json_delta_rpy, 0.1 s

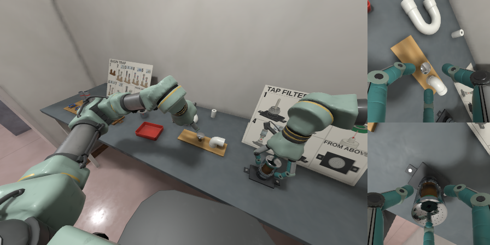R 429 -224 89, 0 0 -100, -8 -100 0, 58, tips 0 -37 146, 32 19 146, -32 19 147. L 509 98 168, 60 -15 -79, 76 -20 61, 51, tips 0 33 147, 29 -17 146, -29 -17 146. Base. Head 15 40. Camera 108 21 502, 74 20 -65, 26 -97 0

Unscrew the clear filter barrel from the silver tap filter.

{"right": {"rotation": {"roll": 0.1, "pitch": -0.2, "yaw": -11.4}}}
